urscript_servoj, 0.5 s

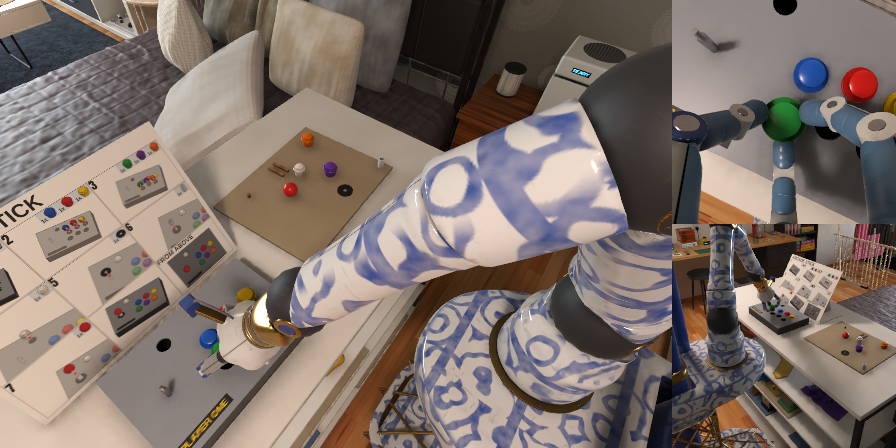R joints -58 23 -21 125 24 2 111, 457 290 913, 46 23 -86, -1 -96 -27, 26, tips 0 -22 146, 19 11 146, -17 10 146. Torso joints 524. Base. Camera 205 365 1505, 36 -50 -79, -80 -60 3
servoj([-1.0105, 0.4086, -0.3659, 2.1902, 0.4191, 0.0436, 1.9445])
rq_move(208)
set_thumb([0.000, -0.022, 0.146])
set_index([0.019, 0.011, 0.146])
set_middle([-0.017, 0.010, 0.146])
set_torso([0.524])
set_base([0.000, 0.000, 0.0000])

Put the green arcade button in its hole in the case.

servoj([-0.9582, 0.4308, -0.3051, 2.1967, 0.4248, 0.0055, 1.9319])
rq_move(236)
set_thumb([0.000, -0.020, 0.145])
set_index([0.016, 0.010, 0.145])
set_middle([-0.015, 0.008, 0.144])
